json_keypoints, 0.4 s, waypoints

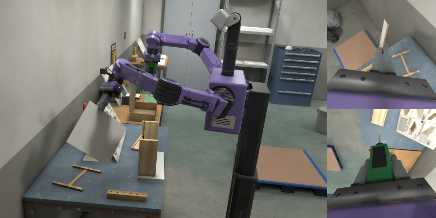R 504 -285 449, 10 -21 -97, 91 43 0, 46. L 576 346 412, 23 66 -71, 82 -53 -22, 2. Base. Camera 100 1570 878, 15 -93 -33, -98 -19 7
{"right": {"points": [492.6, -260.2, 565.7, 474.3, -299.4, 449.0, 534.2, -271.3, 448.9]}, "left": {"points": [548.1, 266.5, 498.1, 584.8, 339.8, 409.9, 566.5, 351.6, 414.8]}, "base": [0.0, 0.0, 0.000]}

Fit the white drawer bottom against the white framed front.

{"right": {"points": [492.0, -259.9, 566.9, 478.3, -296.9, 450.2, 529.0, -273.1, 450.1]}, "left": {"points": [519.8, 181.4, 499.6, 540.2, 229.0, 390.9, 520.9, 234.1, 391.3]}}
